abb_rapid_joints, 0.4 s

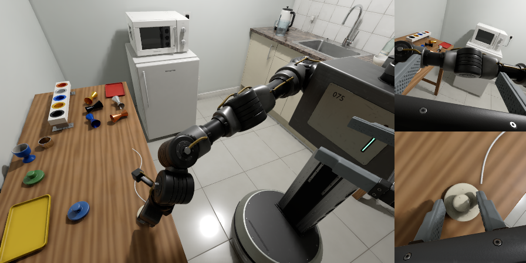R joints 85 -16 -44 5 -51 -68 -63, 755 -81 36, 34 -31 -89, -66 -75 1, 46. L joints 68 45 -18 134 -56 10 -66, 429 109 396, 23 -97 -7, -97 -24 5, 110. Torso joints 673. Camera 746 206 595, -34 -66 -67, -91 41 5
T_ROB_R: MoveAbsJ [85.0,-16.4,-44.0,4.9,-50.8,-68.0,-62.8], vmax, fine, tool0;
T_ROB_R: g_MoveTo 46.1;
T_ROB_L: MoveAbsJ [68.0,44.6,-17.6,133.8,-55.7,10.0,-66.1], vmax, fine, tool0;
T_ROB_L: g_MoveTo 110.0;
Set_torso [673.0];

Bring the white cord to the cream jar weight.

T_ROB_R: MoveAbsJ [86.2,-14.9,-42.6,8.3,-58.6,-70.1,-55.4], vmax, fine, tool0;
T_ROB_L: MoveAbsJ [68.2,44.6,-17.6,133.8,-55.7,10.0,-66.0], vmax, fine, tool0;
Set_torso [672.2];
